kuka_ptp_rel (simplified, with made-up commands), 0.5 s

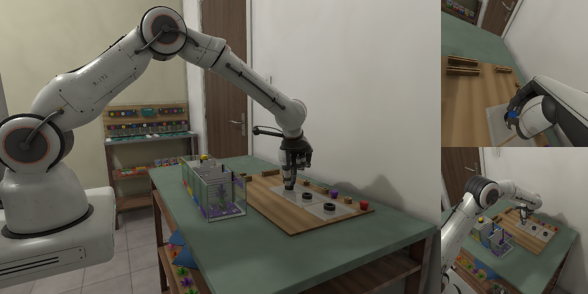R joints 2 45 79 36 44 -92, 780 87 49, 1 0 -100, 71 71 1, 11, tips 21 49 176, 34 81 177, 8 84 177, -14 61 79, -31 59 72. Torso joints 516. Base. Camera 229 -618 353, 37 91 -19, 92 -38 -4

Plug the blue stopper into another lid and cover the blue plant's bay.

PTP_REL {A1 0.03, A2 0.21, A3 -0.67, A4 -1.05, A5 0.98, A6 0.33}
GRIP(0.6)
SET_thumb({thumb_x 3.2, thumb_y 1.8, thumb_z 0.2})
SET_middle({middle_x 0.0, middle_y 2.0, middle_z 1.0})
